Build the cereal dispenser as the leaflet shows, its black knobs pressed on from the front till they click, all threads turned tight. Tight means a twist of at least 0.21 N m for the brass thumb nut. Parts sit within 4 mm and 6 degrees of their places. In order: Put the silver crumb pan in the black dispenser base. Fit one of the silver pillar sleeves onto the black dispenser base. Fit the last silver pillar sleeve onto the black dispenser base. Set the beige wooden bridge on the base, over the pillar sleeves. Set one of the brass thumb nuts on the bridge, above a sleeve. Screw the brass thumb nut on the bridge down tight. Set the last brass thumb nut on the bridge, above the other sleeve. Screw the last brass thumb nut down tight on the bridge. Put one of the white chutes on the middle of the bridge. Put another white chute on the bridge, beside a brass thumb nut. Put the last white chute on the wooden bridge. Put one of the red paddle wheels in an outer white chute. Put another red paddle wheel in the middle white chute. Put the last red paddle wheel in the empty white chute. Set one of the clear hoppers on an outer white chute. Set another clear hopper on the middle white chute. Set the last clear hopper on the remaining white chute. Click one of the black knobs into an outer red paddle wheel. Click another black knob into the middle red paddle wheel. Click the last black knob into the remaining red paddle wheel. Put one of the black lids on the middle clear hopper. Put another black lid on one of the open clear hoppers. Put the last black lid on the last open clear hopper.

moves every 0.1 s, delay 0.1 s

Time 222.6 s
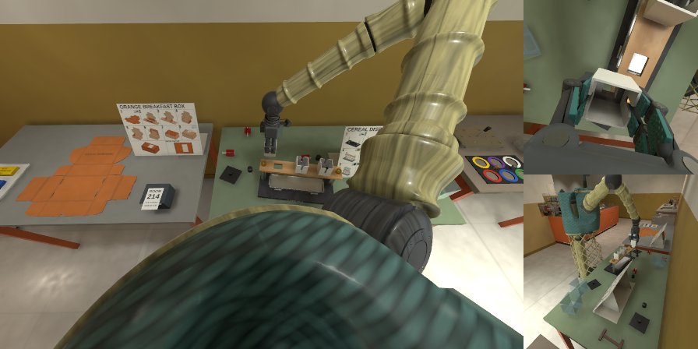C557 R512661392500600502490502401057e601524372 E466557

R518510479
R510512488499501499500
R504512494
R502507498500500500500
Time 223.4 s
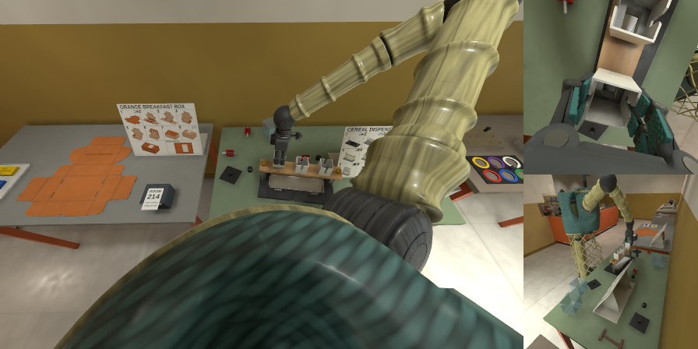C557 R521667381500600501487501401057e608528369 E466557

hold
R499500500
hold
hold
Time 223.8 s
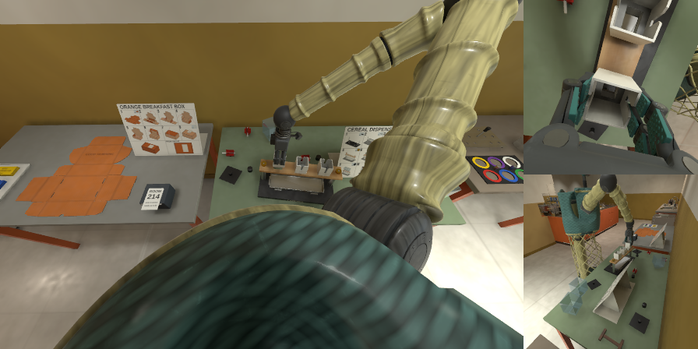C557 R521668381500600501487501401057e608528369 E466557

hold
R500500499
R499501498
R499503498
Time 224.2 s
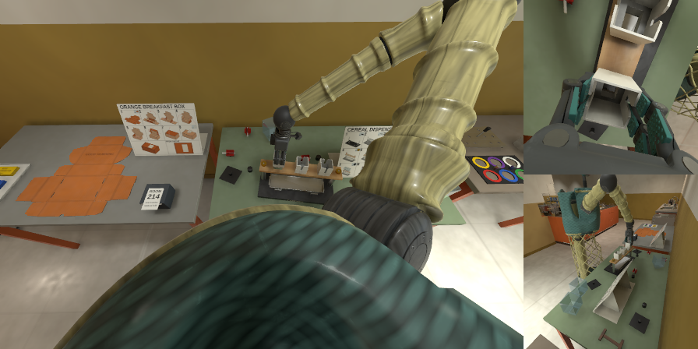C557 R521668381500600501487501401057e608528369 E466557

R499504499
R499504499
R499503499
R499503500
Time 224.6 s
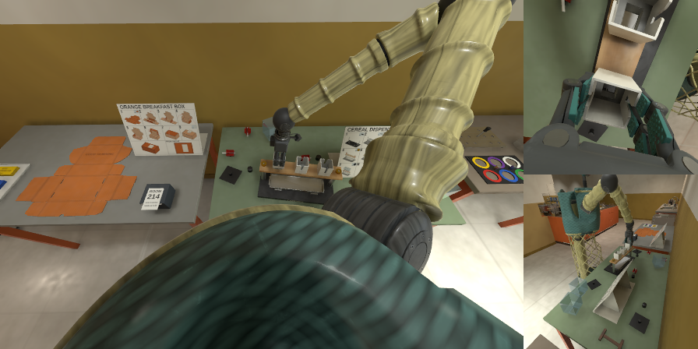C557 R521670381500600501487501401057e607529370 E466557

R499503500e501504501
R500503499
R500504499
R500504499
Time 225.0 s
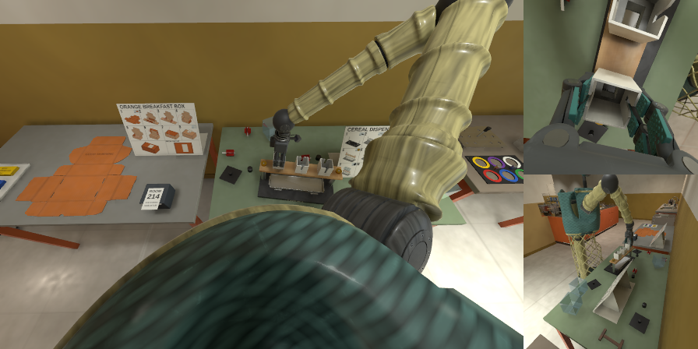C557 R521671381500600501487501401057e607530370 E466557

R499505500
R499505500
R500505499
R500504499
